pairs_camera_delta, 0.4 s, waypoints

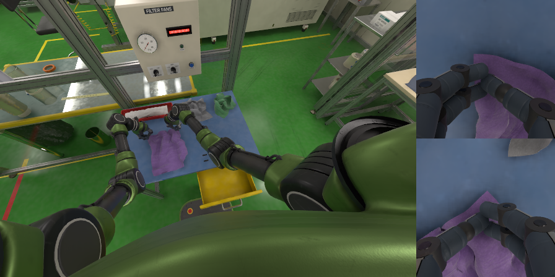R -222 -71 967, -3 36 93, 100 2 2, 0, tips 0 -5 144, 12 3 146, -12 4 146. L -399 -14 937, -1 41 91, 92 -36 17, 0, tips 0 4 143, 12 -6 146, -12 -4 146. Base. Camera 1664, 0 -47 -89

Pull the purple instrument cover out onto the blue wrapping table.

R: position x=-3 y=+9 z=+19 rotation rx=-0.2 ry=+0.2 rz=+0.4 thumb thumb_x=+0 thumb_y=+20 thumb_z=-12 index index_x=+0 index_y=-18 index_z=-10 middle middle_x=+0 middle_y=-15 middle_z=-9 | L: position x=+1 y=+10 z=+18 rotation rx=-0.4 ry=+0.0 rz=+0.1 thumb thumb_x=+0 thumb_y=-1 thumb_z=+0 index index_x=+0 index_y=+0 index_z=+0 middle middle_x=+0 middle_y=+1 middle_z=-1 | base forward=+0 left=+1 turn_left=+0.0
